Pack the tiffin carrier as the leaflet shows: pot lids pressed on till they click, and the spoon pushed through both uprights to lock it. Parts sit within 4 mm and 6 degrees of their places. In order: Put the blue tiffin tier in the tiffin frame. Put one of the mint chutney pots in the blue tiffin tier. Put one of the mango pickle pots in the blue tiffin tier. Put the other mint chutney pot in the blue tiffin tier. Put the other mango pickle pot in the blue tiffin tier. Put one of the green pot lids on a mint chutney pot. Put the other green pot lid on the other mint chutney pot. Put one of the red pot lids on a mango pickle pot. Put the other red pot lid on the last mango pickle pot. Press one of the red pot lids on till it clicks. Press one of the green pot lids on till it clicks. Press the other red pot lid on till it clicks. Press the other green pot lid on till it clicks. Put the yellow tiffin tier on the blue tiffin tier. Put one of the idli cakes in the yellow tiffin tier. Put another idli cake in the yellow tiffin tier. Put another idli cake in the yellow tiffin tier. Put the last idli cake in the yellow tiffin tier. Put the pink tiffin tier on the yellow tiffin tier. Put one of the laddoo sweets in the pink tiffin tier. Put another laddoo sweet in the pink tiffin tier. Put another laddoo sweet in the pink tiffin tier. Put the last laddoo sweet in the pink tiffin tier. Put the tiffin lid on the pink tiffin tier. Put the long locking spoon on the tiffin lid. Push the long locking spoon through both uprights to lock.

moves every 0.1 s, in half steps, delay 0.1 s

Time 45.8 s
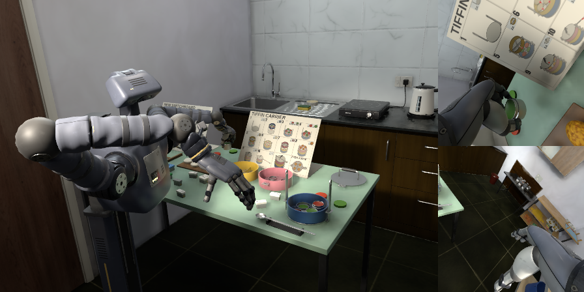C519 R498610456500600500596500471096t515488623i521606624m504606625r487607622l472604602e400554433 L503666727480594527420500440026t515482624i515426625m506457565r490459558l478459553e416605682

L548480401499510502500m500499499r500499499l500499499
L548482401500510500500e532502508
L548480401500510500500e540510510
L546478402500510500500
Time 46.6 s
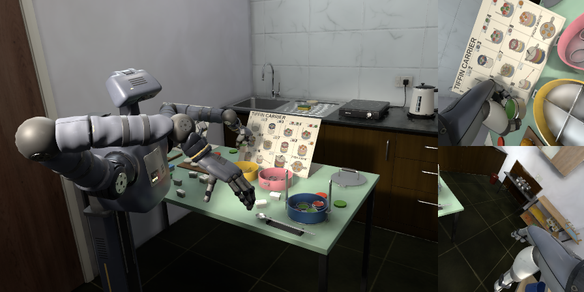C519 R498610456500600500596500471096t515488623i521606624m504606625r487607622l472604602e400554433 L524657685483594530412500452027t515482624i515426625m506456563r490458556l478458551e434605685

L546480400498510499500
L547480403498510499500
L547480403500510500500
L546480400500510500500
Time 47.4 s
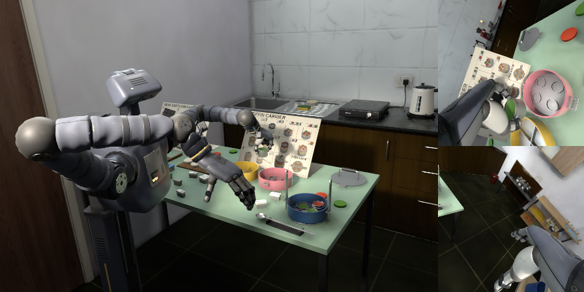C519 R498610456500600500596500471096t515488623i521606624m504606625r487607622l472604602e400554433 L544648643488594532406500466027t515482624i515426625m506456563r490458556l478458551e472608679

L546478400500512500500e592500446
L546480402500510500500e588496439
L547480403500510500500e580494433
L547480403500510500500e573494428
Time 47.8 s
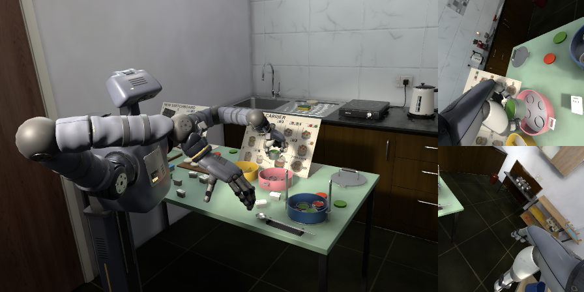C519 R498610456500600500596500471096t515488623i521606624m504606625r487607622l472604602e400554433 L555644621491594533404500473027t515482624i515426625m506456563r490458556l478458551e492608667

L546480402498510499500e569492422
L546482402498510499500e560490422
L546484400501510498500
L546498402501510498500
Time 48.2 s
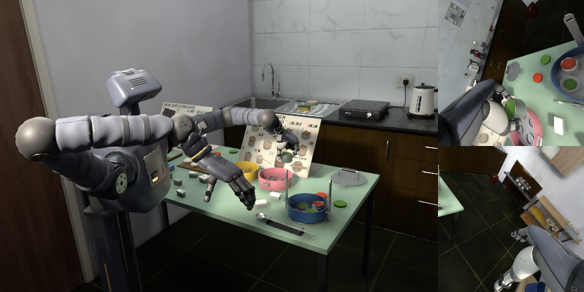C519 R499610456500600500596500471096t515488623i521606624m504606625r487607622l472604602e400555433 L565640600493594533402499480027t515482624i515426625m506456563r490458556l478458551e507607650

L543518408498510499500
L535554426498508499500
L526582448500506500500
L514600474500504500500e507536479
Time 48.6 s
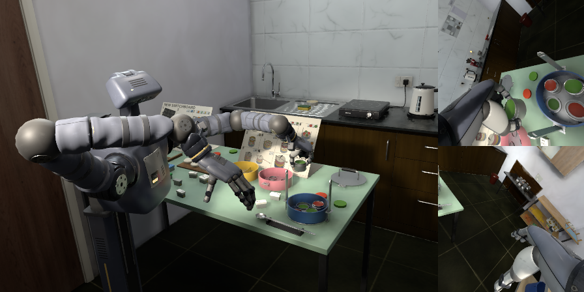C519 R498610456500600500596500471096t515488623i521606624m504606625r487607622l472604602e400555433 L574644581495594534401500487027t515482624i515426625m506456563r490458556l478458551e516608634

L505598489
L499578497
L498554499
L499528502
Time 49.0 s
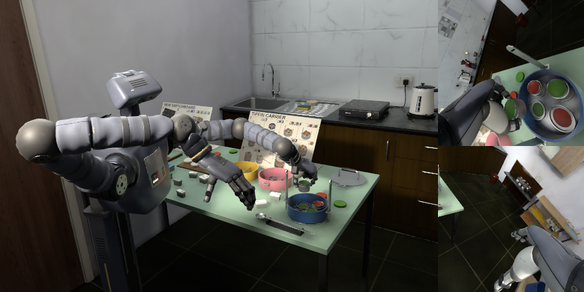C519 R499610456500600500596500471096t515488623i521606624m504606625r487607622l472604602e400555433 L576664577495594534401499489027t515482624i515426625m506456563r490458556l478458551e517616630

hold
hold
hold
hold
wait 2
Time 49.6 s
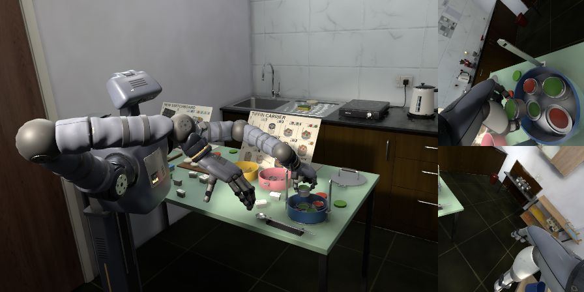C519 R498610456500600500596500471096t515488623i521606624m504606625r487607622l472604602e400555433 L576668577496594534401500489027t515482624i515426625m506456563r490458556l478458551e517618631

L498526499
L499550497
L499558497
L500548500
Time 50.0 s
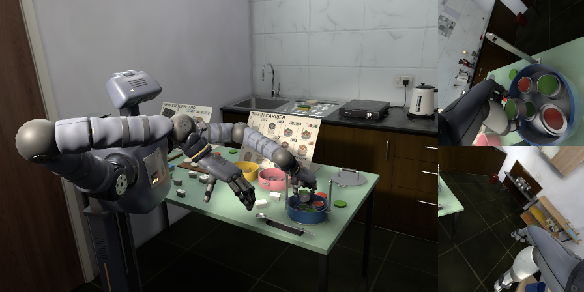C519 R498610456500600500596500471096t515488623i521606624m504606625r487607622l472604602e400555433 L576674577496594534401500489027t515482624i515426625m506456563r490458556l478458551e517621630

L497536501
L498524499
L500512500
hold
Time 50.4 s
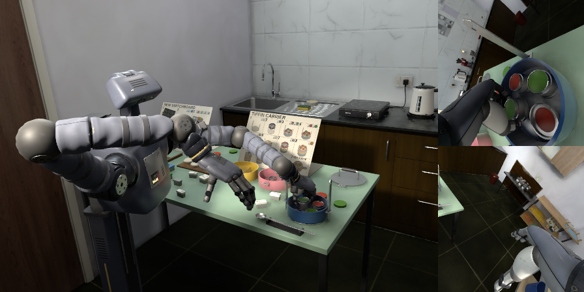C519 R498610456500600500596500471096t515488623i521606624m504606625r487607622l472604602e400555433 L576682577496594534401499489027t515482624i515426625m506456563r490458556l478458551e516625629

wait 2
Lt501489498i502511498
Lt500501500i500501500
Lt500501500i500499500
Lt500502500i500497500
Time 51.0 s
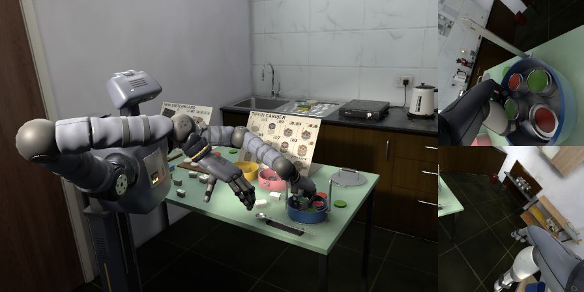C519 R498610456500600500596500471096t515488623i521606624m504606625r487607622l472604602e400555433 L576682577496594534401500489029t515484624i515426625m506456563r490458556l478458551e516625629

Lt500502500i500496500
Lt500502500
Lt500501500m500501502r500501502l500501501
Li500499500m500500506r500500504l501502503
L500488500t500499500m500500506r500501503l501502506
L500466500m500500506r500501506l500501504e501480503
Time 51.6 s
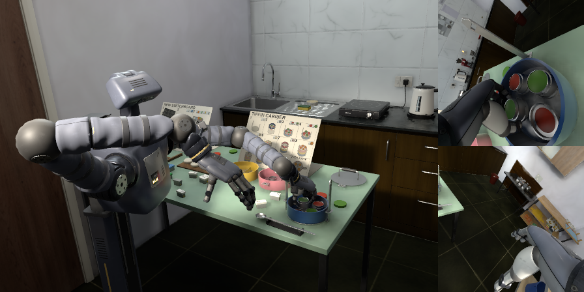C519 R498610456500600500596500471096t515488623i521606624m504606625r487607622l472604602e400555433 L576682577496594534401500489033t515487624i515421625m506456566r490459558l478459553e516625629

L496438498498502499500t500505500i500494500m500500505e502464510
L489416495494506499500m500500504r500500504l500500502
L482406492490512502500
L477400487488516503500r500500502
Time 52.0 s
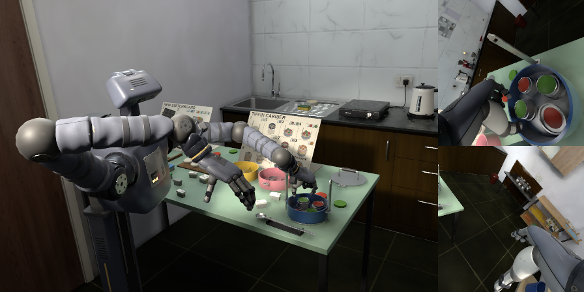C519 R498611456500600500596500471096t515488623i521606624m504606625r487607622l472604602e400555433 L575670576497595532400500491038t515490624i515416625m506456573r490460564l478460557e517619632

L475402486486516502500m500500501l501500501
L474402486484518501500
L474400486484518501500e491460524
L474400486484518501500l500501501
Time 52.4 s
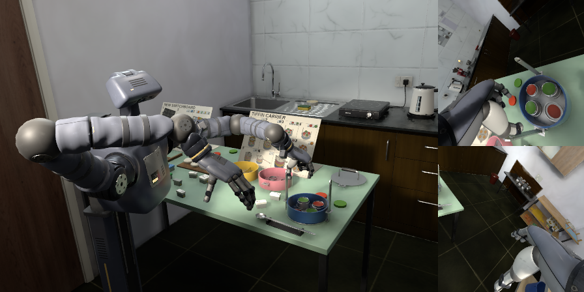C519 R498610456500600500596500471096t515488623i521606624m504606625r487607622l472604602e400555433 L570649573499597522400498503041t515491624i515415625m506456574r490460566l479460559e515612637

L474402486484518501500
L474404486483518503500
L475404486485518504500
L477408487486516502500
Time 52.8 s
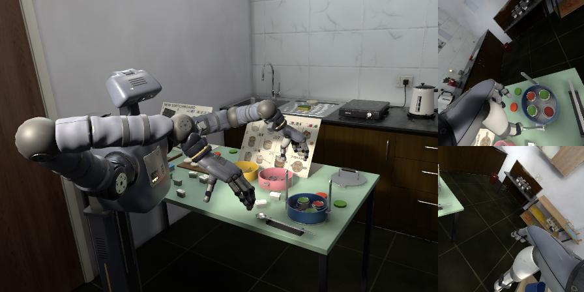C519 R498610456500600500596500471096t515488623i521606624m504606625r487607622l472604602e400554433 L564628569501599510401499517041t515492624i515415625m506456574r490460566l479461560e513604641

L479422488487514500500e496468500
L485442491491510500500
L492466494495506502500
L497486496
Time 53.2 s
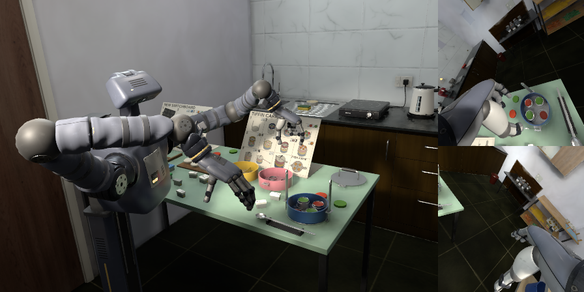C519 R498610456500600500596500471096t515488623i521606624m504606625r487607622l472604602e400555433 L560611566500600501404500527041t515492624i515415625m506456574r490460566l479461560e512598641

hold
hold
hold
B499500503
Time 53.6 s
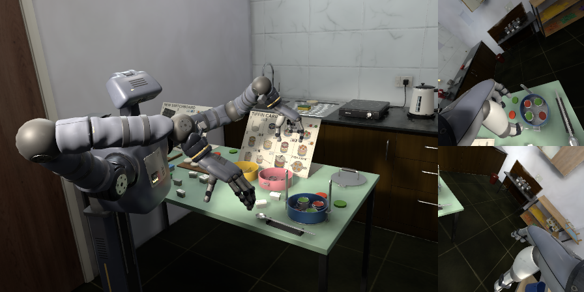C519 R498610456500600500596500471096t515488623i521606624m504606625r487607622l472604602e400555433 L559609566500600500404500528041t515492624i515415625m506456574r490460566l479461560e512598641

B496500513
B491500527
R498498504 L497498505 B487500542
L497498507 B483499554
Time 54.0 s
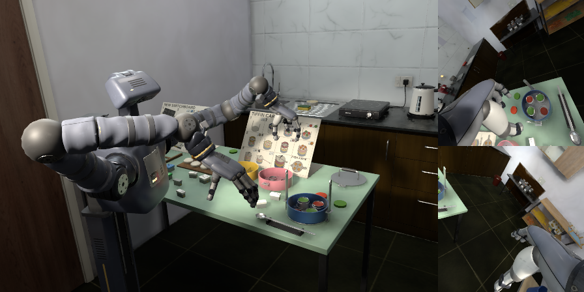C519 R501611461500600500597500476096t515488623i521606624m504606625r487607622l472604602e403555433 L556609574499600501403499523041t515491624i515415625m506456574r490460566l479461560e507598645

R499498506 L497498505 B480499563
L498500504 B478499569
B477498573
B476498575
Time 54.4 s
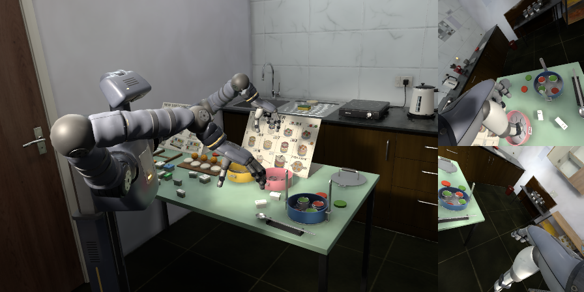C519 R509610484500600500600500495096t515488623i521606624m504606625r487607622l472604602e416555436 L541609605499600500400499504041t515491624i515415625m506456574r490460566l479461560e481598663

B477498572
B478498567
R501500498 B481499561
B484499551
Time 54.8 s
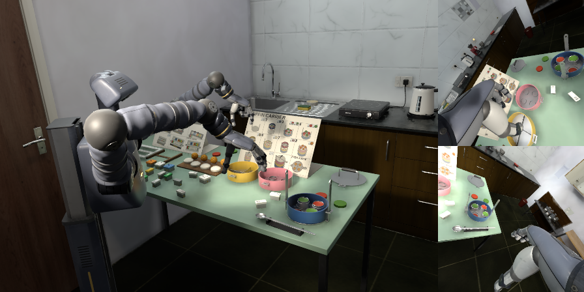C519 R511610509500600500599500517096t515488623i521606624m504606625r487607622l472604602e432555443 L517609634500600500401500483041t515491624i515415625m506456574r490460566l479461560e446598679

B487499539
R502502496 L504500497 B491499526
B496500512
R502500496 L504500495 B503500508
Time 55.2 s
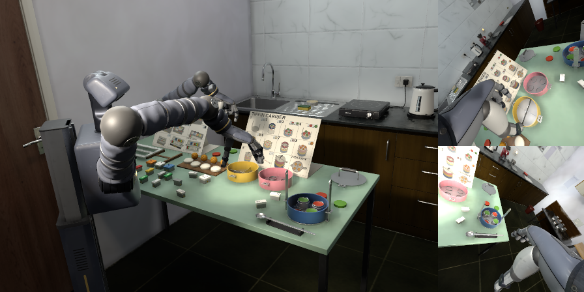C519 R511610521500600500596500527096t515488623i521606624m504606625r487607622l472604602e440555448 L503609646500600500404500473041t515491624i515415625m506456574r490460566l479461560e424598684

B511500515
R504502500 L504502500500500500500 B519500528
L503504508 B527501541
R503500508 B534501553
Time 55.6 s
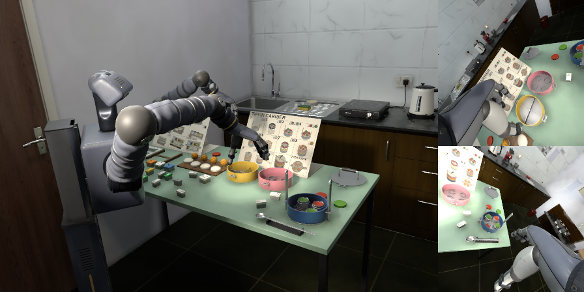C519 R518610529500600500595500532096t515488623i521606624m504606625r487607622l472604602e448555452 L504609653500600500405500468041t515491624i515415625m506456574r490460566l479461560e423598687

B540502562
L501502503 B545503569
R501502503 B549503574
B552503576
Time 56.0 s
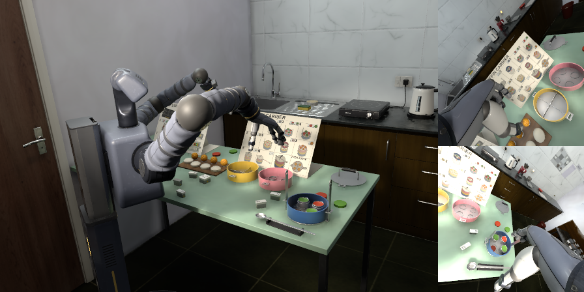C519 R537610562500600500587500550096t515488623i521606624m504606625r487607622l472604602e481555471 L499609681500600500413500450041t515491624i515415625m506456574r490460566l479461560e414598698

B553504578
B552504579
B549504574
L496498500 B545503567
